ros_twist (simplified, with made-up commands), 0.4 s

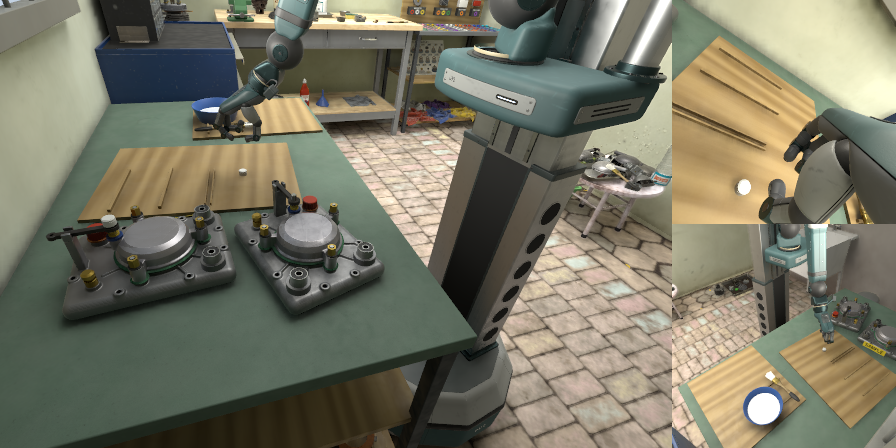R 505 -307 892, -1 1 -100, 81 -59 -1, 15, tips 17 26 107, 17 68 108, 7 44 74. Base. Camera 695 500 1251, -40 -70 -59, -88 47 6

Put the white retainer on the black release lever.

twist: {linear: {x: -0.002, y: -0.007, z: -0.112}, angular: {x: 0.01, y: -0.01, z: -0.01}}
gripper: {position: 0.014}
thumb: {thumb_x: 0.000, thumb_y: 0.000, thumb_z: 0.000}
index: {index_x: 0.000, index_y: 0.000, index_z: 0.000}
middle: {middle_x: 0.000, middle_y: 0.000, middle_z: 0.000}
cmd_vel: {linear: {x: 0.000, y: 0.000}, angular: {z: 0.000}}
